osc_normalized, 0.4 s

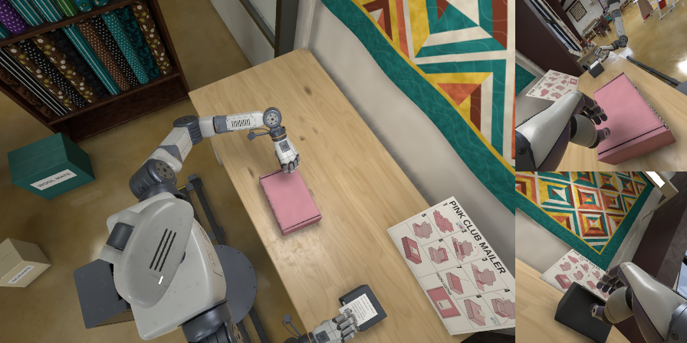R 442 -360 877, 91 2 -42, 42 1 91, 30, tips 15 24 124, 21 69 125, 4 70 126, -12 70 122, -28 72 109. L 505 214 945, 0 -20 -98, 0 98 -20, 12, tips 15 -33 125, 21 -60 125, 4 -61 125, -12 -61 121, -28 -63 109. Base. Camera 210 -180 2021, 16 37 -92, 89 -45 -2

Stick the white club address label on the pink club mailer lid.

[0.004, -0.003, 0.001, 0.000, 0.000, 0.000, 0.56, -0.001, 0.027, 0.000, 0.000, -0.026, 0.000, -0.001, -0.036, -0.003, 0.000, -0.031, 0.000, -0.001, -0.032, 0.000, 0.000, 0.000, 0.000, 0.000, 0.000, 0.000, 0.76, 0.000, 0.000, 0.000, 0.000, 0.000, 0.000, 0.000, 0.000, 0.000, 0.000, 0.000, 0.000, 0.000, 0.000, 0.000, 0.000, 0.000, 0.000]
